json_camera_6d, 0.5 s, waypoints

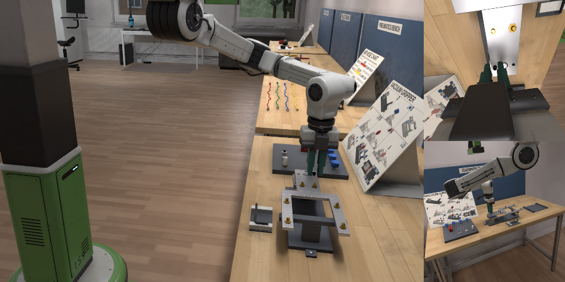R 285 80 1014, -1 93 36, -100 -4 8, 16. Base. Camera 528, 2 -93 -36
{"arm": {"position": [0.285, 0.080, 1.014], "rotation": [-0.091, 0.355, -0.930, -0.996, -0.041, 0.081], "gripper": 0.016}, "base": [0.000, 0.000, 0.000]}

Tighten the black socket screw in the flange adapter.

{"arm": {"position": [0.285, 0.080, 1.013], "rotation": [0.884, 0.177, -0.432, -0.467, 0.312, -0.827], "gripper": 0.016}, "base": [0.000, 0.000, 0.000]}
